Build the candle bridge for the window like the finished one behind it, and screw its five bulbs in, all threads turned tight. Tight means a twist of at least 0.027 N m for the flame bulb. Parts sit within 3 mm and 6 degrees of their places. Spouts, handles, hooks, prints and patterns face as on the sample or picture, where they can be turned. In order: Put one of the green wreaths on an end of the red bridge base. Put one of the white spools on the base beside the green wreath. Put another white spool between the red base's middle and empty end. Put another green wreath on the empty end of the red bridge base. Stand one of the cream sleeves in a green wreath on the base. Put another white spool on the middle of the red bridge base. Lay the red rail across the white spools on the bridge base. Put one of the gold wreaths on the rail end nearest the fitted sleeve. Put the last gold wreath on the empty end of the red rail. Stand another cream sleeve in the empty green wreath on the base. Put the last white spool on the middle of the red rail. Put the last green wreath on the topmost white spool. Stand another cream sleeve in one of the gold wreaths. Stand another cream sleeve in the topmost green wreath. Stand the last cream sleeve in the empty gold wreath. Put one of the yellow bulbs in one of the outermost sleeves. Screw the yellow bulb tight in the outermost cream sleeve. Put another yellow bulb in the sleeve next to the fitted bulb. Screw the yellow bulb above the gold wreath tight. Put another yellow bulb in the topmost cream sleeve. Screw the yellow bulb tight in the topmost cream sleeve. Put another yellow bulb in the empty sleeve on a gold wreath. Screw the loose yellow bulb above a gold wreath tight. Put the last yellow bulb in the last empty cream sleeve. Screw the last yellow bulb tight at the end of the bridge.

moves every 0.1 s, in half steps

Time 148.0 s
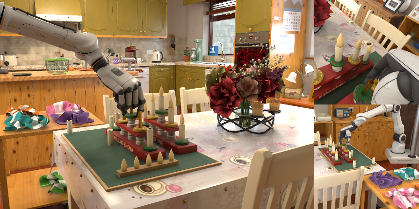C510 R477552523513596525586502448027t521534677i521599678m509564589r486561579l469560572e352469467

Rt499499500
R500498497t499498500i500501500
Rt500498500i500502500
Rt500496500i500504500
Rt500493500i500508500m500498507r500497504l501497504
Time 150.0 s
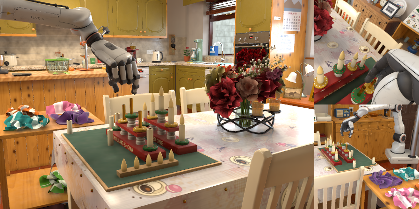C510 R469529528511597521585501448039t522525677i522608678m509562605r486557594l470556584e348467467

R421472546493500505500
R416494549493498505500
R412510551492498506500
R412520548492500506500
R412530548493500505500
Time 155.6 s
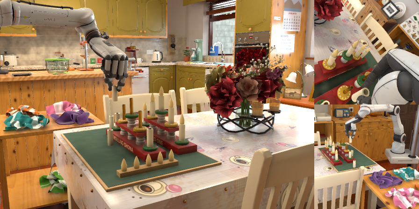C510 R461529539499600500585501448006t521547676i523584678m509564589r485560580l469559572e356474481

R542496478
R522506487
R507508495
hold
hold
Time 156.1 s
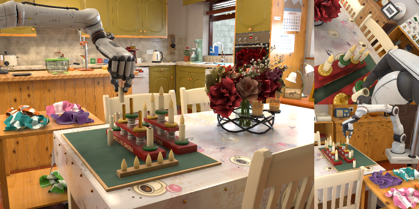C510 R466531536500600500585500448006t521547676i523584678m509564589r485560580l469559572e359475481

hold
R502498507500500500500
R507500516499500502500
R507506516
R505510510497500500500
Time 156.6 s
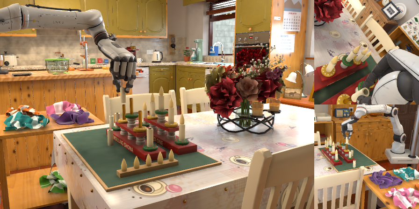C510 R468532539499600499585500448006t522547676i523584678m509564589r485560580l469559572e361478484

R502508504
R500510500
R498512499
R497514497
R497524497
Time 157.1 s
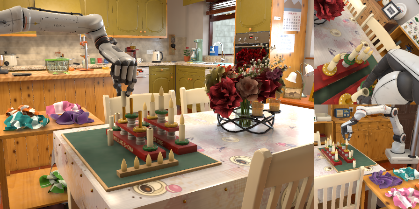C510 R468535540499600498585500448006t522547676i523584678m509564589r485560580l469559572e362478484

R498538499
R498550499
R497552497
R497538497
R497520497
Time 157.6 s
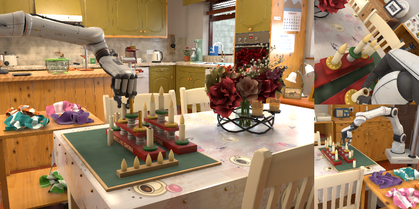C510 R468548540499600498585500448006t521547676i522584678m509564589r485560580l469559572e362478484

R498508499
R498500499
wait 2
Rt502511497i501490497r500501499
Rt501504499i501497499
Rt500499500i500501500r500499500
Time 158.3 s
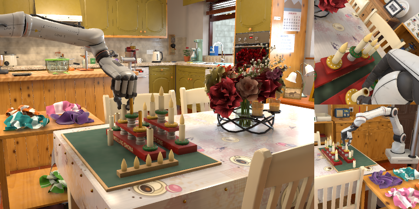C510 R468549540499600498585499448007t521547676i522584678m509564589r486561580l469559572e362478484

Rt500499500i500501500r500499500
Rt500498500i500501500
Rt500498500i499502500
Rt500494500i499507500m500499502r500500502l500499502
Rt500490500i499512500m500501505r500499502
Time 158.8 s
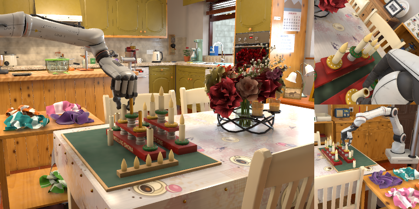C510 R468549540499600498585500448015t521541677i522590678m509564590r486560581l469559573e362478484

Rt500492500m500499507r500498508l501497507
Rm499498511r500499506l501498505
Rr500499504l502497505
Rm500501505r500500503l501498504
R498494499m500500503r500500503
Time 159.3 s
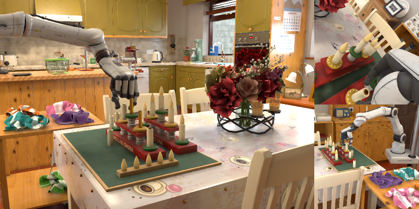C510 R468549540499600498585500448025t521535677i522599678m509563602r486558589l470554581e362478484

R498484499m500500503r500500503
R498474499r500500503l500501502
R494466508m500500502r500500503
R487464521l500501502
R475472547r500499502
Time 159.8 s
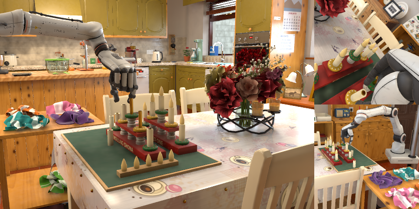C510 R467541544500600498585499448024t521535677i522599678m509562605r486558593l469555584e362479485

R466484571
R460496587501500498500
R456508591503500500500
R456518591
R456528591
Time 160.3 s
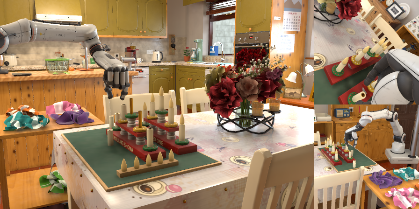C510 R456543568500600499585500448024t521535677i522599678m509562605r486557594l469555585e362487499

R459538588
R460548581
R468558562503500500500
R478560544
R488548524
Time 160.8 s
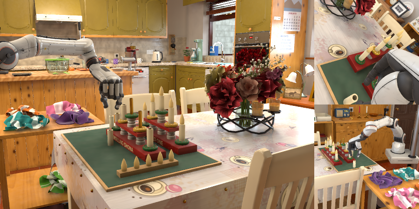C510 R448558587500600499585500448024t521535677i522599678m509562605r486557594l469555585e363500512

R495530506
R498512499
hold
hold
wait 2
R498508496
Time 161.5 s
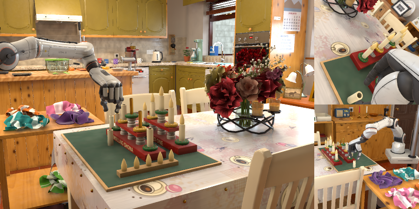C510 R448561587500600500585500448024t521535677i522599678m509562605r486557594l469555585e363500512

R498520496
R497532497
R497534497
R498528499
R498516499501500498500
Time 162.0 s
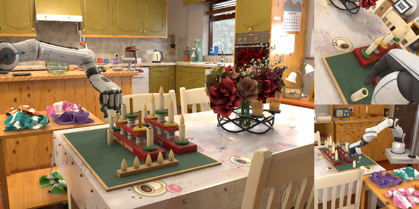C510 R448569587500600500585500448024t521535677i522599678m509562605r486557594l469555585e363500512

hold
R497498497
hold
hold
Rt501503500i500496500
Rt500508500i500491500
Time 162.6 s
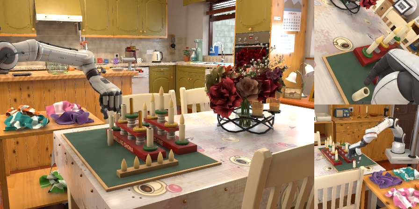C510 R448570587500600500585500448024t521535677i522598678m509562605r486557594l469555585e362500512

Rt500512500i500487500
Rt500511500i501488500
Rt500503500
Rt500499500i500497499
Rt501504498i501493497m500500499r500500498l501500499
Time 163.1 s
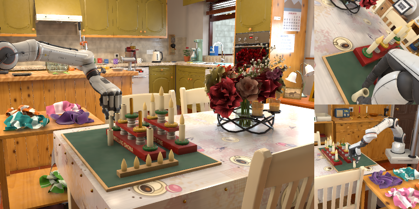C510 R448570587500600500585500448008t521544677i522585679m509562605r486557594l469555585e362500512

Rt501512496i501489496m500499495r500500496l501501496
R500496497t502516495i502487496r500500496
R500484497m500500495r500500496l501501496
R500470494i502487496m500500495r500500496l501501497
R506448481r500500496l501501497
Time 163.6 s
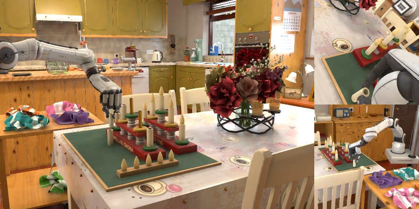C510 R448567587500600500585500448005t521547676i522584678m509562599r486557588l470557579e362499512

R511430465m500500496r500501496l500501497
R520420449m500500496r500501496l500501497
R525422434
R529428425m500500496r499501496l500501497
R531432424
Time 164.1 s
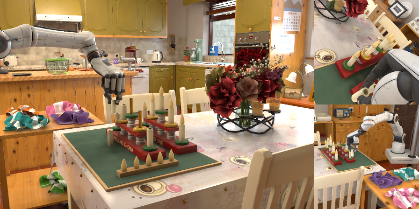C510 R454548572500600501585500448005t521547676i522584678m509562593r486558583l470558575e362489501

R531436421m500501496r499501497l500501497
R531440421
R533442415t502513497m500502498r500502499
R534446416
R534446414
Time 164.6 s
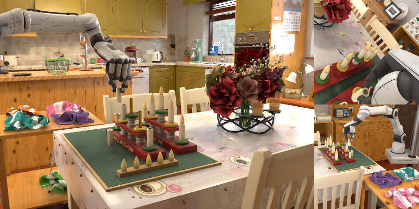C510 R462533552500600501585500448006t521547676i522584678m510564589r486559580l469559572e361480488

R533450415r500502499
R534454411
R535460409
R533470418
R527482431
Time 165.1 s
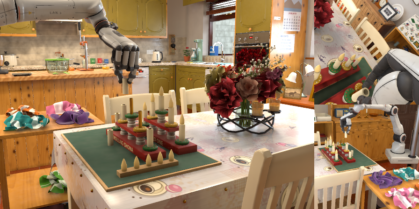C510 R471521529500600501585500448006t521547676i522584678m510564589r486561579l469559572e361475478

R516496453
R508506475
R501506490
R498502496500500500500
hold
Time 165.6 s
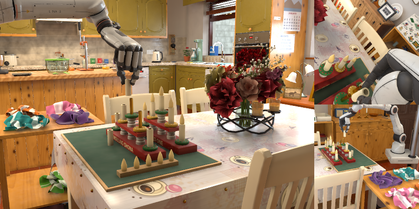C510 R475522520500600500585500448006t521547676i522584678m510564589r486561579l469559572e360474475

hold
R503498505498500499500
R510500513497500500500
R510506513496500502500
R506510508
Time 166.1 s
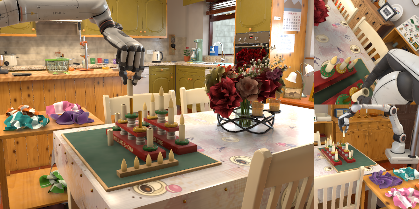C510 R477522522500600499585500448006t521547676i522584678m510564589r486561579l469559572e363476478

R503510503
R498510499
R497512497
R498514499
R498526499
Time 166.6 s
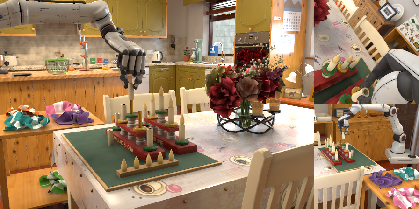C510 R477526523499600498585500448006t521547676i522584678m510564589r486561579l469559572e364477478

R497540497
R497548497
R498550499t503514496
R498538499
R497522497
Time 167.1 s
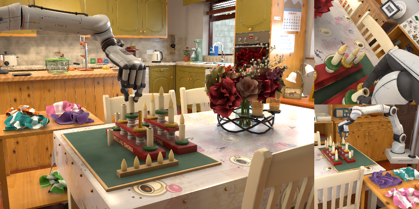C510 R477538523499600498585500448006t521547676i522584678m510564589r486561579l469559572e363476478

R497506497
hold
hold
Rt502510497i502490497
Rt501503499i501497499
R500498497t500499500i500501500
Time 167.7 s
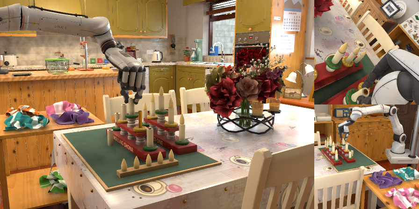C510 R477540523499600498585500448007t522546676i523585678m510564589r486561579l469559572e363476477

Rt500499500i499501500
Rt500498500i499502500
Rt500498500i499502500
Rt500494500i499507500m500499502r500499502l500499502
Rt500491500i499511500m500501505
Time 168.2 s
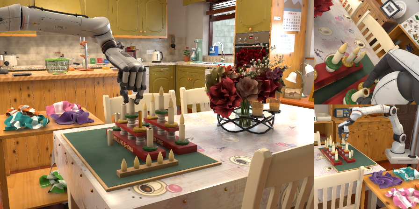C510 R478540523499600498585500448015t521541676i522590678m510564590r486560580l469559573e363476477

Rm499499507r500497508l500499506
Rm499498511r500498505l502496506
Ri500502500r500496506l501498508
Rm500501505r500497505
R497496497m500500503l500501504
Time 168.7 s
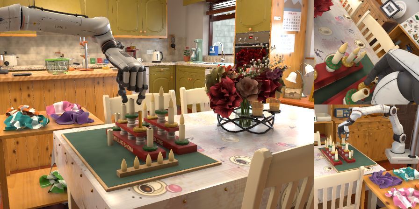C510 R477540523499600498585500448025t521535676i521599678m509562602r486555590l469556582e363476477

R497484497m500500503r500500503l500500503
R497472497r500501502
R490460499500504500500m500500502l501499501
R479458500501510498500r500501502
R462472499501514498500
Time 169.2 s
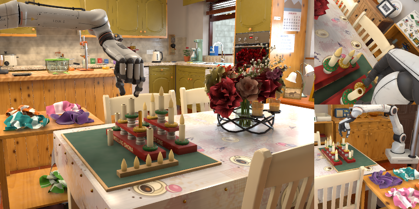C510 R474532524500600499583499444024t521535676i521599678m509561605r486556593l470555585e362475477

R444494497500518500500
R434528497500520500500
R432556500500520500500
R443580499500516500500
R459588496502512501500
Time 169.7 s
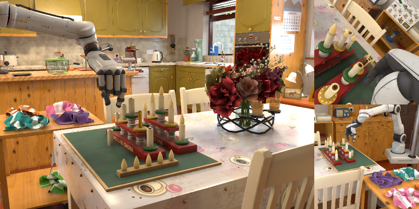C510 R459545524501600500572499431024t521535676i521599678m509561605r486557594l470555585e354471476

R474588496500510503500
R486574498499506502500
R491556498
R495532496502502501500
R497512497
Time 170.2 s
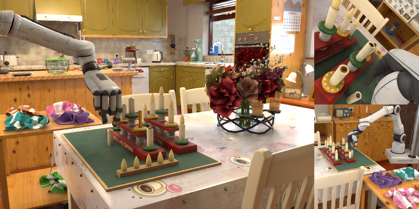C510 R456560524500600500569500428024t521535676i521599678m509561605r486557594l470555585e355472477

hold
R498498499
hold
R500500497
R501508498
R501520498
R500530500
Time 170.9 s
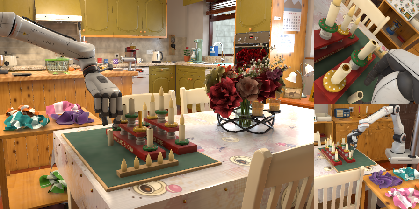C510 R456564524500600500569500428024t521535676i521599678m509561605r486557594l470555585e356473478

R498532499
R498526499
R497518497
R497508497
hold
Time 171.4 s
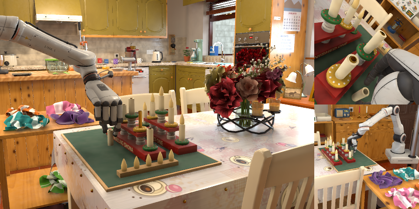C510 R456570524500600500569500428024t521535676i521599678m509561605r486557594l470555585e357474479

hold
Rt500501501i500497500
Rt500507501i500491500
Rt500511500i501488500
Rt500513500i501488500
Rt500504499i500496499
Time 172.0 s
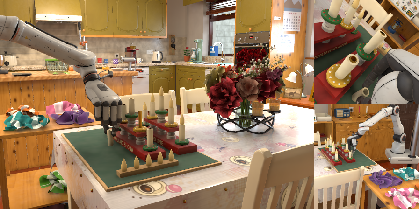C510 R456570524500600500569500428007t521546677i522587679m509562605r486557594l470555585e357474479

Rt501507498i501492498m500500497r499501497l500501498
Rt501512496i502488496m500499495r500500496l501500496
Rt501515496i502487496m500500495r500500496l501501496
R500496497i502487496m500500495r500500496l501501496
R500484497m500500495r500500496l501501496
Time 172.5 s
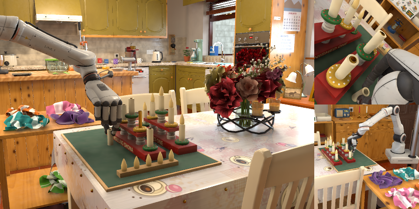C510 R456570524500600500569500428005t522547676i523585678m509562600r486557589l470556580e357474479

R500470497r500501496
R504444495498498499500m500500496r500501496l500501497
R509422492498496499500m500500496r499501496l500500497
R519408484500496500500m500500496r499501496l500501497
R531408476502494501500m500501496l500501497
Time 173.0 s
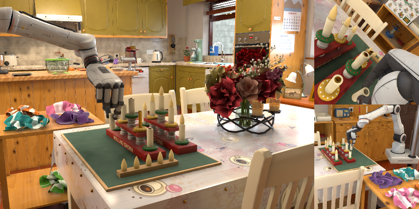C510 R460551522500600500571500430005t522547676i523585678m509562592r486558582l470558574e354472476

R544412467502492501500
R552420460500492500500m500502498r500502498l500501498
R560432454500490500500
R566442451500490500500
R566456451500490497500m500500499r499502499
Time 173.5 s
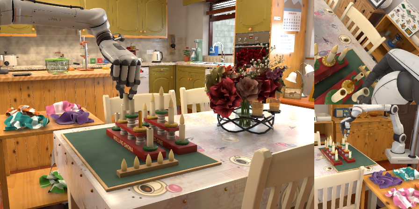C510 R474533511499600500577501436006t522547676i523585678m509564590r486559580l469559572e359473473

R558472457500490497500
R541488467500492497500
R522500480500494497500
R508502491
hold
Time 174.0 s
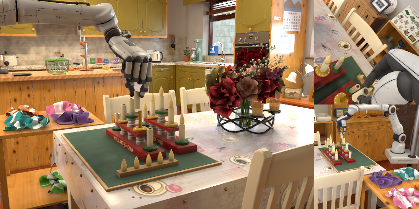C510 R484531504500600500581500441006t522547676i523585678m510564589r485561579l469559572e363474471

R498498499501500498500
hold
hold
R503500505
R510502513497500500500
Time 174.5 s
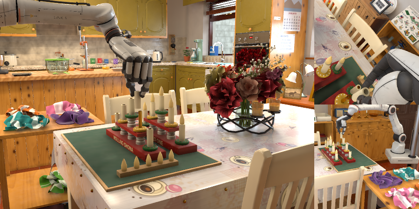C510 R485531505500600500581500441006t522547676i523585678m510564589r485561579l469559572e364475471

R511506515
R507510511
R502510504
R498510499
R498512496
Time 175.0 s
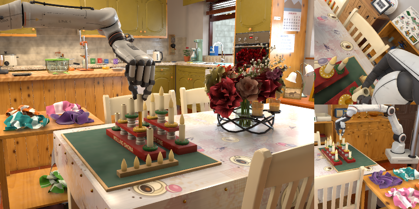C510 R486534507500600498581499441006t522547676i523585678m510564589r485561579l469559572e366477474

R500514497
R498526499
R497540497
R497550497
R497550497
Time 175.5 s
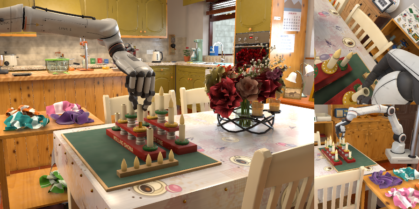C510 R486544507500600499581499441006t522547676i523585678m510564589r485561579l469559572e366477473

R498538499
R498522499
R497508497
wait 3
Rt501507498i501494498
Rt501500500i500499500
Rt500499500i500501500
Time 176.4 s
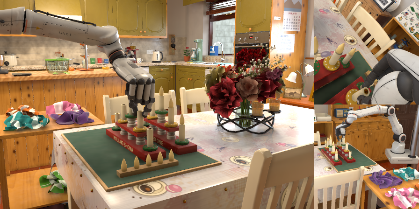C510 R486549507500600499581499441007t522546676i523586678m510564589r485561579l469559572e366477473

Rt500498500i500501500
Rt500498500i500502500
Rt500497500i500503500
Rt500492500i499509500m500499506r500498505l501498504
Rt500491500i499510500l500498504
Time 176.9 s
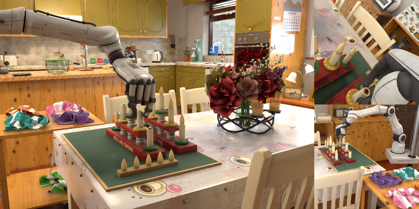C510 R486549507500600499581499441014t521542676i523590678m510563590r486560580l469559573e366477473

Rm499498511r501496506l501498508
Rm499500506r500499507l501498506
Rm500501506l501500505
Rm500500503r500500506l500500502
R500490497m500500503r500500503l500500503
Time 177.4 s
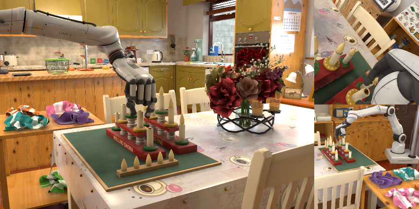C510 R486549507500600499581499441024t521535676i522598678m509562602r486557591l469556582e366477473

R500478497m500500503r500500503
R501464496m500500503
R503452490500502500500m500500503
R514454478500504500500
R525470461500506500500
